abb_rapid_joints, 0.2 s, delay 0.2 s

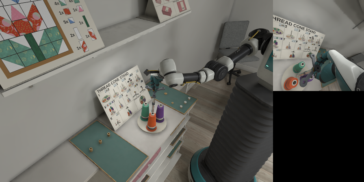R joints 63 -9 39 -43 -107 92, 624 -250 305, 0 -1 -100, -9 -100 1, 20, tips 13 28 124, 24 63 126, 6 64 125, -10 43 56, -22 41 51. Torso joints 458. Base. Camera 1026 529 941, -27 -75 -61, -94 34 1
MoveAbsJ [63.3,-8.8,38.5,-42.6,-106.5,92.2], vmax, fine, tool0;
g_MoveTo 20.2;
Set_thumb [13.4,28.3,124.3];
Set_index [24.0,62.8,126.1];
Set_middle [5.7,64.3,125.0];
Set_ring [-10.1,43.1,55.8];
Set_little [-21.8,41.4,51.0];
Set_torso [458.1];
Set_base [0.0,0.0,0.0];

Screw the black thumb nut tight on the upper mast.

MoveAbsJ [62.7,-8.9,39.9,-42.8,-106.6,90.8], vmax, fine, tool0;
g_MoveTo 5.9;
Set_thumb [16.7,34.3,123.3];
Set_index [23.1,58.2,124.9];
Set_middle [5.8,61.3,124.5];
Set_ring [-10.4,42.6,55.9];
Set_little [-21.2,40.8,51.7];
Set_base [0.1,0.2,0.0];
